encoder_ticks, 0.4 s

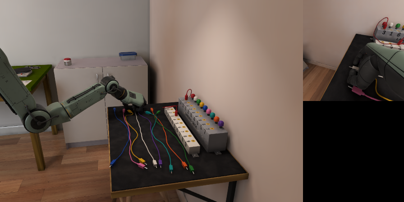R joints -22 14 95 4 -62 39, 653 295 1, 6 50 -86, 99 -11 1, 9, tips 22 36 129, 23 76 131, 8 52 90, -13 48 80. Torso joints 538. Base. Camera 443 -872 529, 24 90 -38, 97 -25 0
1796,2207,3130,2094,1338,2487,9,22,36,129,23,76,131,8,52,90,-13,48,80,538,0,0,2048

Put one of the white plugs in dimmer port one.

1812,2197,3136,2107,1337,2470,9,22,36,129,23,77,130,8,52,90,-13,48,79,537,0,0,2048
